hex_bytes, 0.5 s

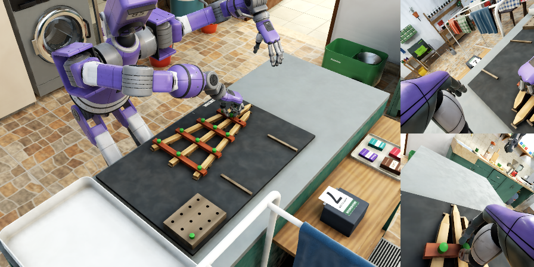R 121 957 1232, 3 100 4, 95 -4 30, 7, tips 15 34 124, 25 55 125, 6 59 124, -10 43 56. L 252 778 1363, 0 100 0, -54 0 84, 96, tips 15 12 123, 21 -106 124, 4 -106 125, -13 -107 122. Base. Camera 1007, 0 65 76, 100 0 0

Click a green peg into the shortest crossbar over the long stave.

7D17E56ED8007FE81DC4D8027B580B7FE8A48027FD84C8098007EF845800800800800800800000800800800800800800800800800800800800800800800
